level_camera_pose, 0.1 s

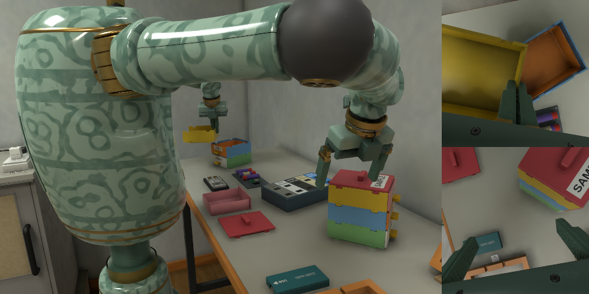R 244 254 657, -7 94 34, 97 -1 23, 110. L -38 290 1384, 5 95 30, 99 0 -14, 2. Base. Camera 454, -1 25 97, 100 6 0
R561563414493594534597499523110 L491573596505595530599500486002 B500500500

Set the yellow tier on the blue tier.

L494572598500595531600500501000
